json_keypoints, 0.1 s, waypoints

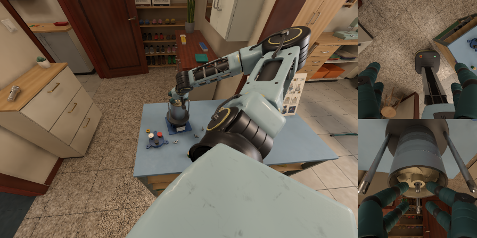R 403 -519 232, 41 -37 -83, 67 74 0, 26, tips 18 -21 131, 19 22 131, -19 22 131, -19 -22 131. L 441 181 560, 0 0 -100, 0 -100 0, 112, tips 19 66 131, 19 -66 131, -19 -66 131, -19 66 131. Base. Head -57 50. Camera 95 -66 695, 35 -54 -77, -83 -55 0
{"right": {"points": [353.7, -474.8, 331.9, 387.9, -536.6, 232.1, 418.9, -502.2, 232.2], "thumb": [18.2, -21.0, 130.8], "index": [18.6, 21.5, 130.9], "middle": [-18.6, 21.6, 130.8], "ring": [-18.6, -21.6, 131.0]}, "left": {"points": [440.9, 181.1, 680.1, 440.7, 115.4, 560.0, 440.7, 247.1, 560.2], "thumb": [18.6, 66.1, 131.0], "index": [18.6, -66.1, 131.0], "middle": [-18.6, -66.1, 131.0], "ring": [-18.6, 66.1, 131.0]}, "base": [0.0, 0.0, 0.000], "head": [-0.988, 0.870]}

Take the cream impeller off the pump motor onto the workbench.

{"right": {"points": [354.0, -474.6, 328.3, 388.6, -535.5, 228.4, 418.2, -502.6, 228.4], "thumb": [18.2, -19.1, 130.8], "index": [18.6, 19.1, 130.9], "middle": [-18.6, 19.6, 130.8], "ring": [-18.6, -19.2, 130.9]}, "left": {"points": [440.4, 181.9, 680.2, 440.4, 116.1, 560.2, 440.4, 247.8, 560.2]}, "base": [0.0, -0.1, 0.001], "head": [-0.980, 0.870]}
